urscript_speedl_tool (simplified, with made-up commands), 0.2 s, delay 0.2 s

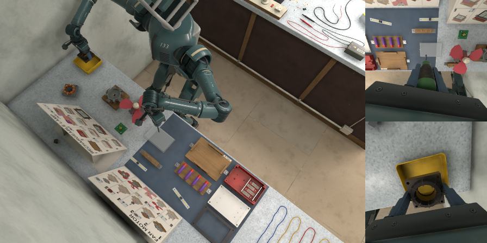R -614 1337 1041, 0 100 0, -76 0 65, 78. L -124 1102 480, 1 100 0, -60 1 80, 29. Base. Camera 1422, 0 92 40, 100 0 0

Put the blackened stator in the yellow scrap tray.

right: speedl(in_tool([-0.020, 0.000, 0.100, 0.00, 0.00, 0.00]), a=5)
right: rq_move(98)
left: speedl(in_tool([0.000, 0.000, 0.000, 0.00, 0.00, 0.00]), a=5)
left: rq_move(253)
set_base([0.000, 0.000, 0.00])
